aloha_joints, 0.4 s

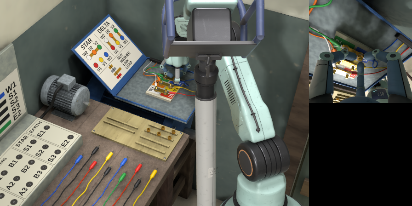R joints 0 38 72 0 58 138, 586 -1 28, 1 0 -100, -75 -66 -1, 21, tips 0 -19 132, 16 9 133, -15 9 133. Torso joints 166. Base. Camera -847 685 1344, 68 -28 -67, -37 -93 2
[0.003, 0.665, 1.264, 0.006, 1.014, 2.413, 0.15, 0.000, -0.019, 0.132, 0.016, 0.009, 0.133, -0.015, 0.009, 0.133, 0.166, 0.000, 0.000, 0.000]

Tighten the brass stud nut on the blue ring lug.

[0.003, 0.661, 1.269, 0.004, 1.010, 1.888, 0.14, 0.000, -0.018, 0.133, 0.016, 0.008, 0.133, -0.016, 0.009, 0.133, 0.166, 0.000, 0.000, 0.000]
